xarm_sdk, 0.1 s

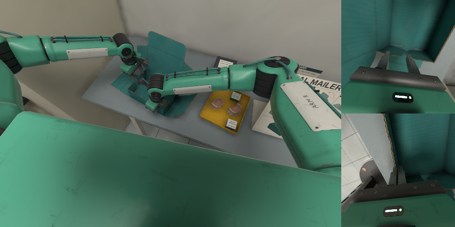R 449 163 42, 5 13 -99, 94 -35 0, 3. L 604 299 87, 15 -7 -99, -91 37 -16, 48. Base. Camera 116 16 686, 44 9 -89, 21 -98 0
right.set_servo_cartesian([448.9, 163.1, 42.0, 179.9, -7.9, 69.3])
right.set_gripper_position(20)
left.set_servo_cartesian([604.1, 299.3, 87.0, -170.7, -0.4, -112.3])
left.set_gripper_position(373)
base.move(0.0, 0.0, 0.0)

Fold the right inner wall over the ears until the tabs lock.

right.set_servo_cartesian([450.4, 162.1, 39.1, 179.8, -8.0, 68.3])
right.set_gripper_position(1)
left.set_servo_cartesian([592.1, 303.8, 85.9, -176.8, -0.4, -112.2])
left.set_gripper_position(565)
base.move(0.0, -0.1, 0.0)
